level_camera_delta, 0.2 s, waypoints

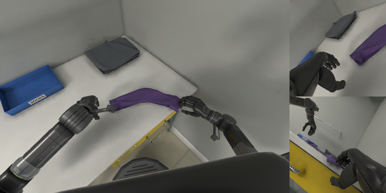R 202 643 354, -74 53 42, -46 -85 27, 47, tips 15 16 124, 21 78 125, 4 78 125, -13 79 122, -27 80 109. L -222 558 289, -2 100 9, 26 9 -96, 48, tips 15 -15 125, 21 -79 125, 4 -78 125, -13 -79 121, -27 -81 109. Base. Head -10 56. Camera 1433, 0 83 55, 100 0 0

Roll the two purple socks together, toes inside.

R500499499500500500499t500501500i500498500m500498500r500498500l500498500 L500500500t500500500i500500499m500501500r500500500l500500500 B500500500
